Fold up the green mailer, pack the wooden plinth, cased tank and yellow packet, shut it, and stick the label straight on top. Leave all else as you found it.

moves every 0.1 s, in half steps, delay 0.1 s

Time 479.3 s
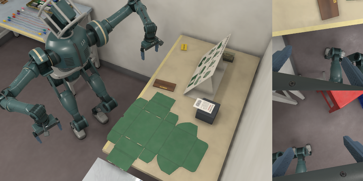C550 R377804426500600501423500436110e316771464 L516796574500600501423500436110e492744645

hold
R500496500 L500496500
R500486500e500486500 L500486500e500486500
R500472500e500470500 L500472500e500470500
R500458500e500458500 L500458500e500458500
R500450500e502454501 L500448500e498454499
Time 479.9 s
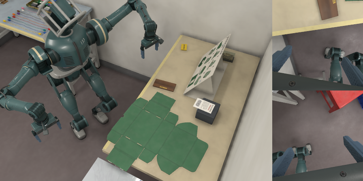C550 R377800426500600501423500436110e316768464 L516792574500600501423500436110e492741645

R500448500e503456499 L500448500e498454499
R500456500e500458500 L500456500e500458500
R500458500e500458500 L500458500e500458500
R500460500e500460500 L500460500e500460500
R500458500e500460500 L500458500e500458500
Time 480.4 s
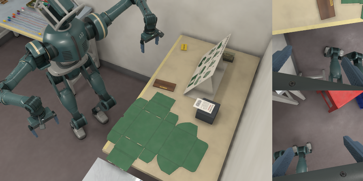C550 R377787426500600501423500436110e317756464 L516780574500600500423500436110e492729645

R500458500e500458500 L500458500e500458500
R500460500e500458500 L500460500e500458500
R500460500e500460500 L500462500e500460500
R500460500e500460500 L500460500e500460500
R500462500e500460500 L500462500e500460500
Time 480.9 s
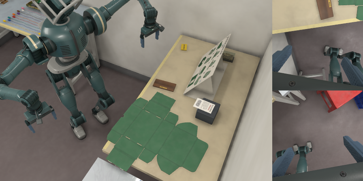C550 R377776426500600501423500436110e317746464 L516769574500600501423500436110e492719645

R500464500e500460500 L500464500e502462501
R500472500e497462501 L500472500e502464501
R500484500e497476501 L500484500e502478501
hold
hold
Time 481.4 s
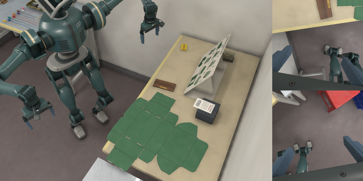C550 R377769426500600501423500436110e316736464 L516762574500600501423500436110e492709645

hold
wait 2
L501500503
L504504508500496500500
L508510515497492501500
L512514523497488501500e496516520
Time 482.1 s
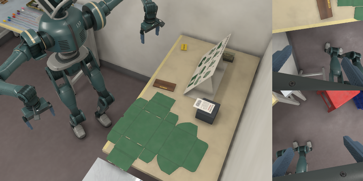C550 R377769426500600501423500436110e316736464 L516762575500600500424500435110e492712647

L514520528497486501500e495518523
L515526532497484503500e495528528
L513536533496482505500e497540530
L511546531496480507500e497548529
L507552525496480507500e498554527
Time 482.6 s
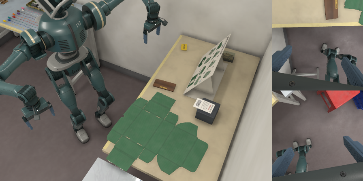C550 R377769426500600501423500436110e316736464 L520768582498600497433496426110e491718653

L501558517497482510500e502562520
L491564508497486510500e504568514
L485570493496488511500e509576505
L478570478496492511500e511576493
L472570464497496510500e517576480
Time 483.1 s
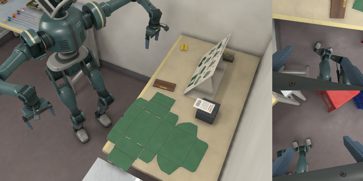C550 R377769426500600501423500436110e316736464 L518786585489599492447487416110e493739656

L465566451499500508500e517572472
L459556437498506508500e522562457
L455550431499510504500e523554447
L452542426499512502500e524546438
L451532424501514498500e524536432
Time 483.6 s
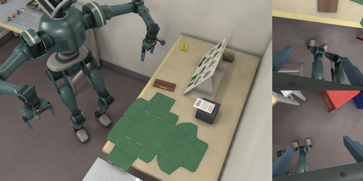C550 R377769426500600501423500436110e316736464 L510801572482598491446483418110e497752648

L453524424502516494500e524528426
L455518429502518492500e522514429
L460510435503518490500e520504431
L464504442502516488500e516498436
L468502450502514486500e514494444
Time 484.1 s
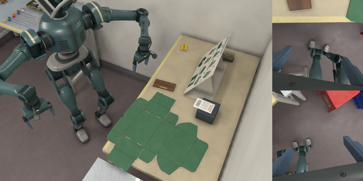C550 R377769426500600501423500436110e316736464 L499808553486599496434488426110e503758630

L475500459502514486500e511490447
L479498466502512488500e508488454
L485498474501510490500e505488464
L490498480501508492500e504490474
L493498487500504494500e503490484
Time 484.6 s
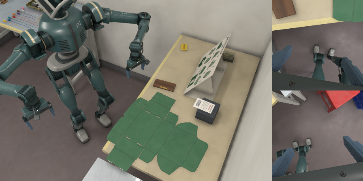C550 R377769426500600501423500436110e316736464 L492808543497600500425497434110e506756616

L495500494
hold
hold
hold
R502502501
R509504505501502496500
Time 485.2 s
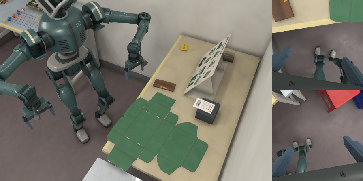C550 R377769426500600501423500436110e316736464 L492808541500600500423500436110e506755614

R518506508505506491500
R527508513506510487500
R538512518509512484500
R548512526513516479500e497506501
R557512533517522474500e495500503
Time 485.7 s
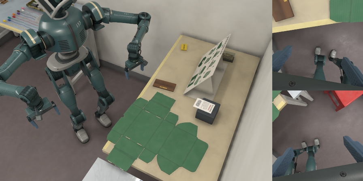C550 R385772431512599507418514444110e316738464 L492808541500600500423500436110e506755614

R564510537522526471500e496506501
R572508544529530469500e497508503
R579502550536536467500e495506503
R581494555544542466500e493512502
R582482558553548466500e496514501
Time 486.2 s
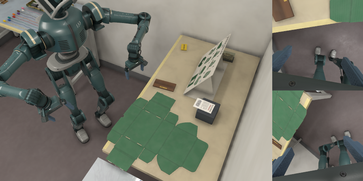C550 R402773441540589523415545474110e316739464 L492808541500600500423500436110e506755614

R583474556563552467500e493514502
R584466554572556470500e493512502
R580458544584558474500e495516503
R574450532595560478500e495518503
R566446517604562483500e492516504
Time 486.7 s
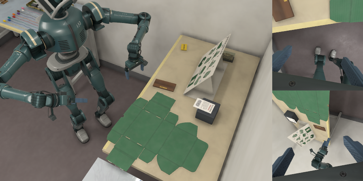C550 R424765455575553540434556549110e315742464 L492807541500600500423500436110e506755614

R559450500613564488500e495514503
R550458480623564491500e492514504
R538474460628562494500e490516505
R526492443635562497500e490514505
R517510432637562497500e492512504
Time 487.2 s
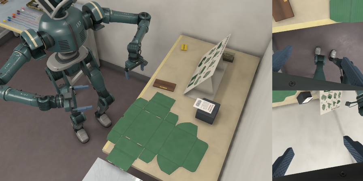C550 R437755451597510521483471594110e313746465 L492808541500600500423500436110e506755614

R513522425635562499500e499514502
R510524423623560495500
R504526428618560493500
R497540438613560494500
R489554450609558495500
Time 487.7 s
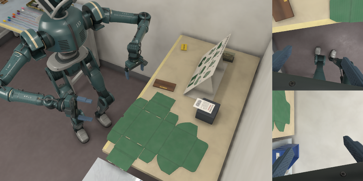C550 R439762430594513470513401498110e315749465 L492808541500600500423500436110e506755614

R479572466606558498500
R472582483602560501500
R466588502597560504500e516506495
R460590519591558506500e516502495
R456586534583556510500
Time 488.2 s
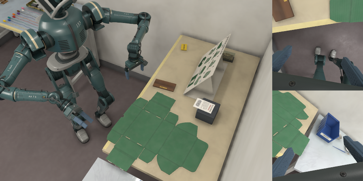C550 R433781427574549453493436423110e318751464 L492808541500600500423500436110e506755614

R451582548577554514500
R446574556572554519500
R447562563562550522500
R445554567555546524500
R445544567548542526500
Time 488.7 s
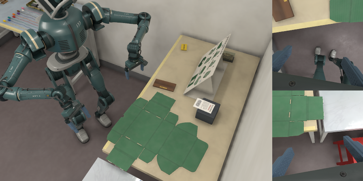C550 R419800441542585468456488411110e320753463 L492808541500600500423500436110e506755614

R448534565542538528500
R451524562536532526500
R455516555530528524500
R458510546524524522500
R465506539519520521500
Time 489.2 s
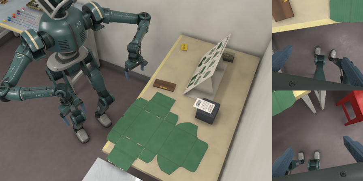C550 R406807457514599490431502427110e323754463 L492808541500600500423500436110e506755614

R471504533515516517500
R479502527510510514500
R484500516508506509500
R491500508505504506500
R497500503
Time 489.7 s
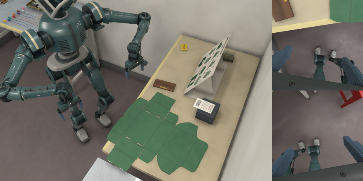C550 R400808464501600500424500436110e324754463 L492808541500600500423500436110e506755614

hold
hold
hold
B503498502
B511495508
R501500498 B522490517
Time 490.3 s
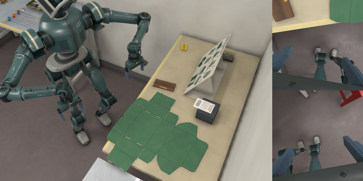C550 R401808463500600500424500435110e326754460 L492807541500600499424500435110e506755613

B534484526
B544480533
B552476539
B557475542
B560473545
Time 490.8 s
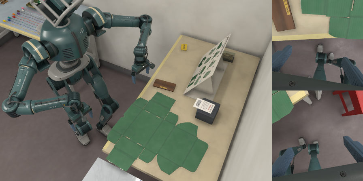C550 R420808445500600500431500427110e342754438 L503808531500600499431500427110e508755607

B560473546
B559474545
B556476542
B550478537
B541481531
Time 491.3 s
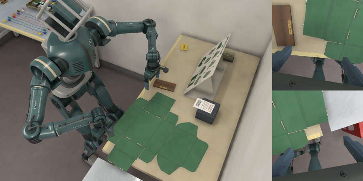C550 R452808421500600500444500417110e377754402 L520808520500600500444500417110e514755595

B532485525
B521490517
B510495508
hold
hold
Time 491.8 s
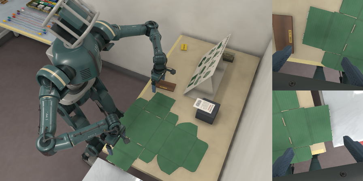C550 R467808413500600500449500414110e396754386 L528808516500600500450500414110e517755590

hold
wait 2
L500500500
hold
hold
R499518491503500499486 L510516503497502501486
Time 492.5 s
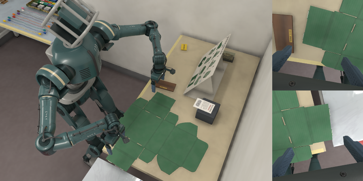C550 R466808413500600500449500414110e396754387 L527808516500600500449500414110e517755590

R497534484503500497472 L519534506497502503472
R496542480505502497500 L525544508497502503500
R496542480505502497469 L527542507495504503467
R497542478505502497500 L525542506495504503500
R496542480505500497473 L525540506495504503471
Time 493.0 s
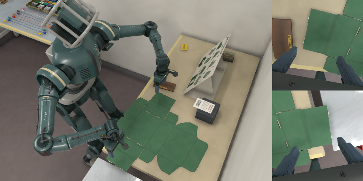C550 R466816409502600503448504414081e392756387 L532816518498600497448496415083e515757592

R496542480505500497500 L523542505495504503500
R496542480504502495477 L525542506495504503475
R496542480504502495500 L525542506495502503500
R496538480505502497500 L523538505495502503500
R498524487 L514524502
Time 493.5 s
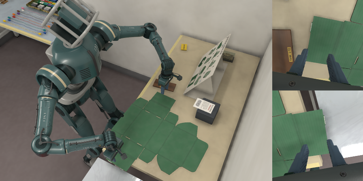C550 R464827404505600508448509415040e389760387 L539827520495600492445491417040e514761592

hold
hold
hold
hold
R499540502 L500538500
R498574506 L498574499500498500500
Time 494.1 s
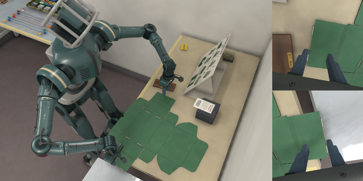C550 R464830402506599509447511416040e389761388 L541830520495599491445490417040e514763592

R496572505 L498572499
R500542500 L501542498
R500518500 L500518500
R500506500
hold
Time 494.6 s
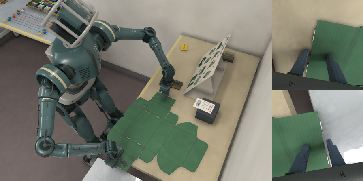C550 R464843403506599509447511416040e390766389 L540842520495600491445490417040e513767590

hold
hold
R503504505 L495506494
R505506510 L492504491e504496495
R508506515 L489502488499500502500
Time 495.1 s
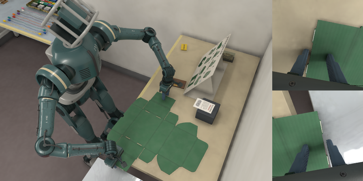C550 R464843403506599509447511416039e390766389 L540842520495600492446491417041e513767589

R506506514498500499500 L488502486498500499500
R505504512492500487500e488494498 L490500486489500488500
R501504509485502474500 L489498488479500479500
R500502506481504469500 L489494488473496473500
R502500507482506469500 L491492489475494473500
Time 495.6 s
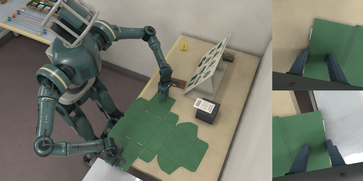C550 R465842405514599503447510416040e387764389 L540842520505599488445493417042e512766593

R502494507490508478500 L493486487480494483500
R504486508500506487500 L495480490485494495500
R515474507507502490500 L494472492487494502500
R523466505511498491500 L489468494486494506500
R531460510511494493500 L486462491487494507500
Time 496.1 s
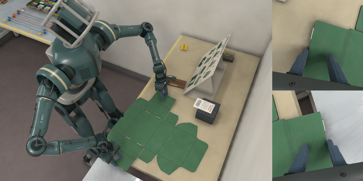C550 R465840404530595494445512418042e380763389 L540838519520595476449489415042e508764601

R533460515511492493500 L481460486489496507500
R529468522516494488500 L479468479482498511500
R524478529524498483500 L479478472474500517500
R523480539524498484507 L475482465476502516500
R523478539516500490500 L478478464487500508500
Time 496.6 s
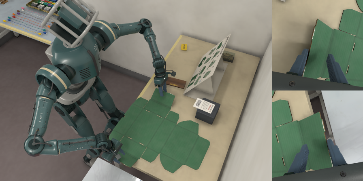C550 R471831407538592506449526418041e379761388 L536830517514592464454474415041e507761605

R527474542503500499500 L475476459500500500500
R525478541489500507500 L475478459510500495500
R524486537483496515500e563510499 L478486464519502493500
R519494531481494521500e573506502 L482494469525504493500e533508437
R513500519486496523500 L490500480528504498500
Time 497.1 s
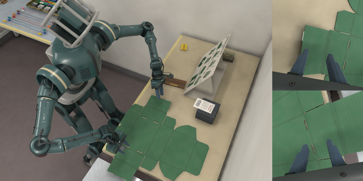C550 R477826418534594504450522416040e391763388 L530825506514594468452478415040e512764594

R503500505492498525500 L497500495526504504500
R486494477500498521500 L514494523518504508500
R471488453503498516500 L529488549512502510500
R461492437507496513500 L538492565509502511500
R457498444507494511500 L531498562509504511500
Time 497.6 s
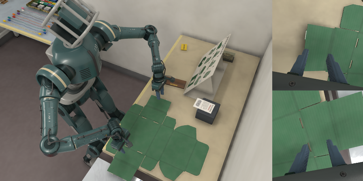C550 R475825413517599502449510414040e394761388 L533823511507599484451490414040e514761592

R451496489508496509500 L489498547505504510500
R446492539506498506500 L440496531503502509500
R442492570505500506500 L412498520502502507500
R447500574505500506500 L410502511502502507500
R463518576505500506500 L415518496503500505500
